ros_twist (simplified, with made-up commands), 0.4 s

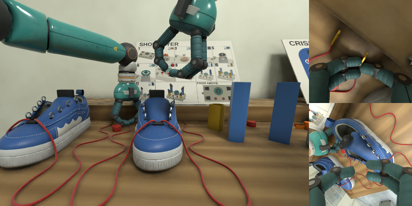R 490 -31 168, 24 35 -91, -63 -66 -42, 18, tips 0 -18 130, 12 17 130, -12 17 130. L 637 91 0, -1 1 -100, 52 -85 -1, 0, tips 0 8 130, 12 -6 131, -12 -7 129. Base. Head 0 10. Camera 187 0 157, 98 0 -17, 0 -100 0

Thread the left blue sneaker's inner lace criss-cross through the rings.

right_twist: {linear: {x: 0.000, y: 0.000, z: 0.000}, angular: {x: 0.00, y: 0.00, z: 0.00}}
right_gripper: {position: 0.018}
right_thumb: {thumb_x: 0.000, thumb_y: 0.000, thumb_z: 0.000}
right_index: {index_x: 0.000, index_y: 0.000, index_z: 0.000}
right_middle: {middle_x: 0.000, middle_y: 0.000, middle_z: 0.000}
left_twist: {linear: {x: 0.002, y: 0.001, z: 0.034}, angular: {x: 0.00, y: 0.00, z: 0.00}}
left_gripper: {position: 0.000}
left_thumb: {thumb_x: 0.000, thumb_y: 0.010, thumb_z: 0.000}
left_index: {index_x: 0.000, index_y: -0.010, index_z: 0.002}
left_middle: {middle_x: 0.000, middle_y: 0.009, middle_z: 0.001}
cmd_vel: {linear: {x: 0.000, y: 0.000}, angular: {z: 0.000}}
head: {pan: 0.00, tilt: 0.00}
